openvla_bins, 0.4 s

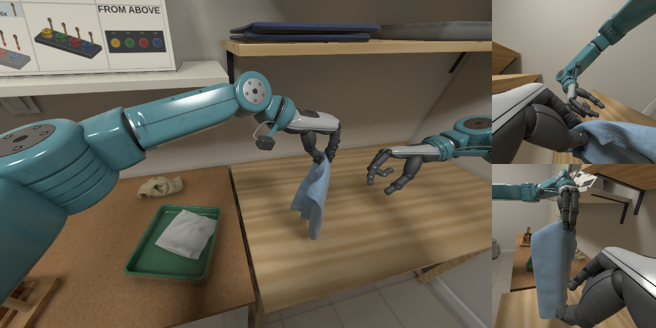R 342 53 419, -46 87 16, -84 -49 23, 16, tips 15 25 125, 16 68 125, 6 44 74. L 181 -16 377, 42 69 59, -90 37 21, 0, tips 16 -38 126, 21 -53 126, 5 -49 126. Base. Head -12 38. Camera 552, 0 -79 -62

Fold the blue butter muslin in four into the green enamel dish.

125 139 142 98 144 160 44 128 128 128 128 128 128 128 128 128 120 128 114 128 130 138 0 128 128 128 128 128 128 128 128 128 128 128 128 128 128
